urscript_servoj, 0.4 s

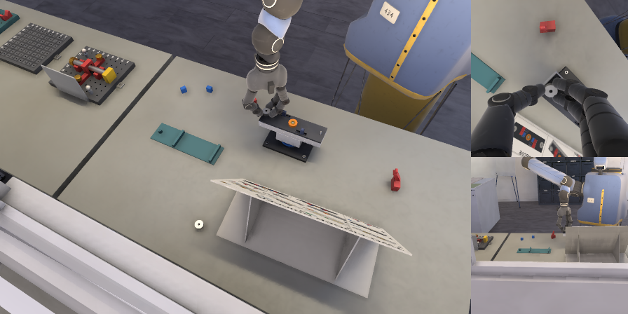R joints 126 29 -115 119 -69 23 24, 646 -91 970, 1 0 -100, -90 44 -1, 12, tips 0 -19 176, 15 15 177, -15 17 177. Torso joints 554. Base. Camera 1088 376 1746, -29 -44 -85, -77 63 -6
servoj([2.2013, 0.5075, -2.0097, 2.0815, -1.2117, 0.4100, 0.4144])
rq_move(234)
set_thumb([0.000, -0.019, 0.176])
set_index([0.015, 0.015, 0.177])
set_middle([-0.015, 0.017, 0.177])
set_torso([0.554])
set_base([0.000, 0.000, 0.0000])

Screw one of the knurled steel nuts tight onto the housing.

servoj([2.1684, 0.5220, -1.9683, 2.0840, -1.2530, 0.3938, 1.1819])
rq_move(255)
set_thumb([0.000, -0.009, 0.173])
set_index([0.015, 0.008, 0.175])
set_middle([-0.015, 0.010, 0.175])
set_base([0.000, 0.000, -0.0003])
